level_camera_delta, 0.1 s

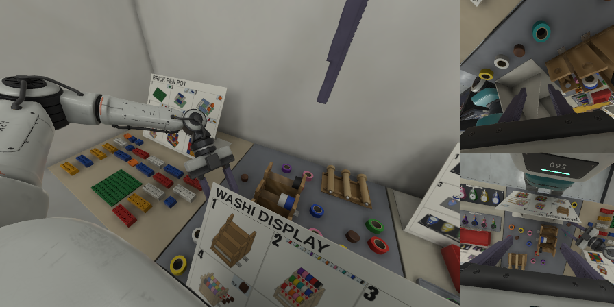R 178 60 160, 0 100 0, -86 0 51, 128. L -5 395 239, 37 75 -55, 85 -3 53, 58. Base. Camera 514, 0 63 77, 100 0 0

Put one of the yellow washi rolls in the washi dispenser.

R500500500500500500500 L449519464497515501500 B500500500
